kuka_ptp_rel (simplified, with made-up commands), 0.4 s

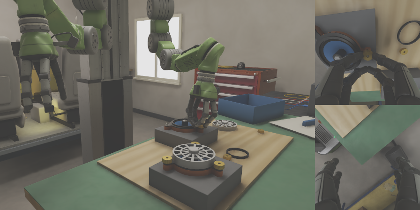R joints 53 -24 96 45 129 147 109, 357 -502 235, 15 2 -99, 78 -61 11, 126, tips 18 -74 147, 18 74 147, -18 74 147, -18 -74 147. L joints -26 -1 52 53 54 -126 -115, 486 -46 96, -3 -17 -98, 99 -13 0, 16, tips 19 16 145, 18 -16 146, -18 -4 145, -18 5 145. Torso joints 764. Base. Camera 907 -726 351, -65 72 -23, 74 67 1

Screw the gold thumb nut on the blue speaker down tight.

L: PTP_REL {A1 0.13, A2 1.14, A3 -0.89, A4 -0.42, A5 1.53, A6 -1.87, A7 -6.98}
L: GRIP(1.0)
